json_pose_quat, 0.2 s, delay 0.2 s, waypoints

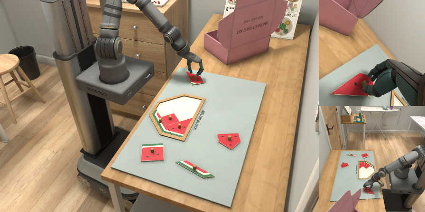R 398 195 53, 0 0 -100, 98 18 0, 22, tips 13 22 105, 18 56 105, 3 56 106. Base. Camera 916 -922 884, -42 64 -65, 86 51 -5
{"arm": {"position": [0.398, 0.195, 0.053], "rotation": [0.000, 0.641, 0.768, -0.001], "gripper": 0.022, "thumb": [0.013, 0.022, 0.105], "index": [0.018, 0.056, 0.105], "middle": [0.003, 0.056, 0.106]}, "base": [0.000, 0.000, 0.000]}

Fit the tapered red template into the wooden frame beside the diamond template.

{"arm": {"position": [0.400, 0.196, 0.031], "gripper": 0.007, "thumb": [0.013, 0.030, 0.105], "index": [0.018, 0.048, 0.106], "middle": [0.004, 0.047, 0.105]}}
